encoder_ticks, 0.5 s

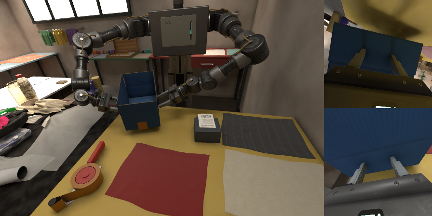R joints 86 49 -139 72 7 73 -118, 489 -315 928, -26 88 -39, 96 20 -20, 70. L joints 77 17 -126 104 14 -9 -97, 445 -103 928, 11 -91 -41, 96 20 -20, 70. Torso joints 793. Base. Camera 1183 32 1366, -83 -14 -54, -12 99 -8
3026,2602,462,2868,2131,2874,708,70,2927,2242,616,3234,2209,1942,949,70,793,0,0,2048

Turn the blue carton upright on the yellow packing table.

2968,2583,508,2830,2077,2847,515,70,2848,2232,631,3233,2243,1827,772,70,793,0,0,2048
